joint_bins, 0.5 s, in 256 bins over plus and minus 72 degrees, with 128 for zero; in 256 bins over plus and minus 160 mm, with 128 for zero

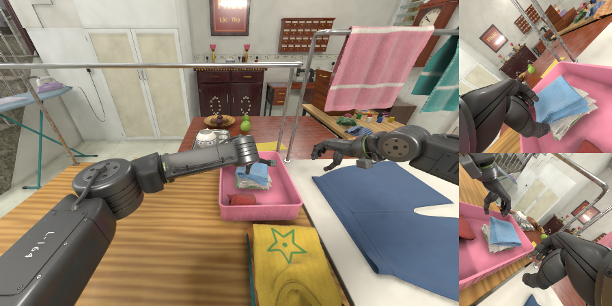R joints 121 70 -117 102 98 -35 2, 582 -294 978, 27 14 -95, 84 45 31, 35, tips 13 16 104, 18 63 105, 3 64 105, -10 63 102, -24 65 92. L joints 90 9 -89 79 42 -70 71, 642 -69 920, 25 -4 -97, -96 12 -25, 44, tips 13 -11 104, 18 -68 106, 3 -67 105, -10 -68 102, -23 -70 92. Torso joints 597. Base. Head 0 32. Camera 144 -2 1289, 85 0 -53, 0 -100 0

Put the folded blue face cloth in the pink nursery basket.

128 128 128 128 128 128 128 111 128 128 128 128 128 128 128 128 128 128 128 128 128 128 128 132 139 127 143 128 128 130 139 128 128 128 128 128 128 128 128 128 128 128 128 128 128 128 127 128 128 128 128 128
